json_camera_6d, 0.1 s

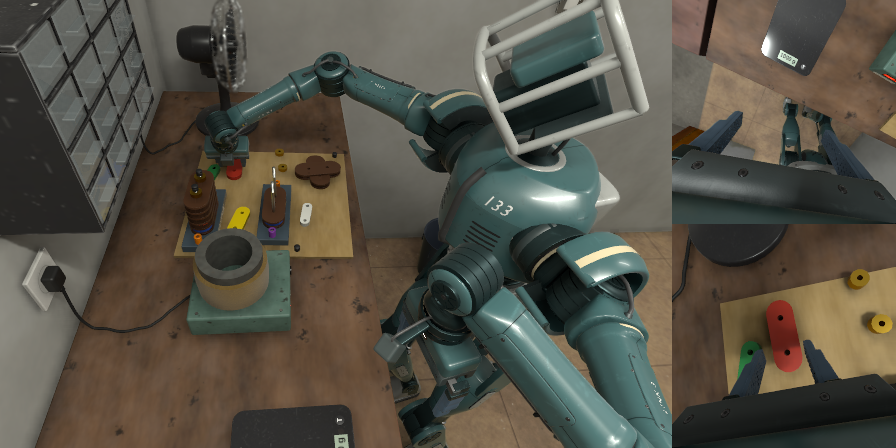R -298 -177 1240, -10 27 96, 99 -2 11, 53. L 122 200 607, -7 68 73, -30 -71 64, 110. Base. Camera 1747, 6 -69 -72
{"right": {"position": [-0.298, -0.177, 1.240], "rotation": [-0.047, -0.963, 0.266, 0.994, -0.019, 0.107], "gripper": 0.053}, "left": {"position": [0.122, 0.200, 0.607], "rotation": [-0.952, 0.175, -0.251, -0.299, -0.709, 0.639], "gripper": 0.110}, "base": [0.000, 0.000, 0.000]}

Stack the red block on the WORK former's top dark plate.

{"right": {"position": [-0.298, -0.169, 1.252], "rotation": [-0.043, -0.963, 0.266, 0.994, -0.015, 0.105], "gripper": 0.053}, "left": {"position": [0.122, 0.200, 0.607], "rotation": [-0.952, 0.175, -0.251, -0.299, -0.709, 0.639], "gripper": 0.110}, "base": [0.000, 0.000, 0.000]}
